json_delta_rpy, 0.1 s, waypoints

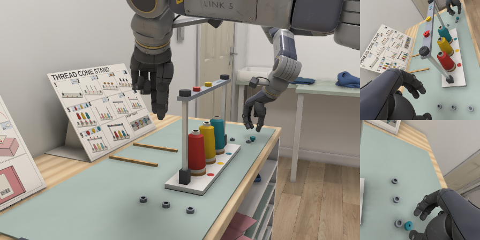R 352 -165 60, -1 0 -100, 80 -60 0, 26, tips 15 27 124, 24 67 125, 6 67 125, -10 40 66, -21 39 59. L 418 394 228, 0 1 -100, -51 86 0, 35, tips 15 -22 124, 24 -72 126, 6 -72 125, -10 -41 66, -21 -39 59. Base. Camera 117 961 372, 40 -88 -25, -91 -42 0

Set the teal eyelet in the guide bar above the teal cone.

{"right": {"position": {"x": 0.7, "y": 0.0, "z": -11.0}, "rotation": {"roll": 0.1, "pitch": -0.1, "yaw": -0.3}, "thumb": {"thumb_x": 0.1, "thumb_y": -0.1, "thumb_z": 0.0}, "index": {"index_x": -0.1, "index_y": 0.5, "index_z": 0.1}, "middle": {"middle_x": 0.0, "middle_y": 0.1, "middle_z": 0.0}, "ring": {"ring_x": -0.1, "ring_y": -0.2, "ring_z": -1.0}, "little": {"little_x": -0.5, "little_y": 0.0, "little_z": -0.3}}, "left": {"position": {"x": 0.2, "y": 0.5, "z": -0.6}, "grip": 0.36, "thumb": {"thumb_x": 0.6, "thumb_y": -0.6, "thumb_z": 0.0}, "index": {"index_x": 0.0, "index_y": 0.1, "index_z": 0.0}, "middle": {"middle_x": 0.0, "middle_y": -0.6, "middle_z": 0.0}, "ring": {"ring_x": -0.1, "ring_y": -0.1, "ring_z": 0.2}, "little": {"little_x": -0.4, "little_y": 0.3, "little_z": 0.0}}, "base": {"forward": 0.8, "left": 0.5, "turn_left": 0.0}}
